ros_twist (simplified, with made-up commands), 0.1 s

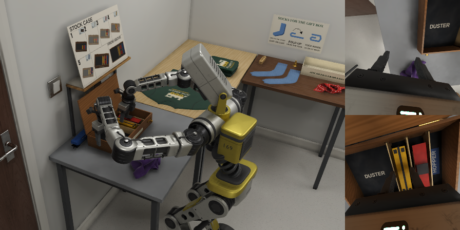R 572 50 83, 19 4 -98, 18 -98 0, 39. L 449 321 155, 6 -4 -100, -13 -99 3, 69. Base. Camera -529 1288 1199, 45 -71 -55, -82 -57 6

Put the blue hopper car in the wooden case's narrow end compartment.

right_twist: {linear: {x: -0.023, y: -0.027, z: 0.181}, angular: {x: 0.00, y: 0.00, z: 0.00}}
right_gripper: {position: 0.039}
left_twist: {linear: {x: 0.188, y: 0.046, z: -0.043}, angular: {x: -0.32, y: -0.51, z: -1.05}}
left_gripper: {position: 0.058}
cmd_vel: {linear: {x: 0.000, y: 0.000}, angular: {z: 0.00}}
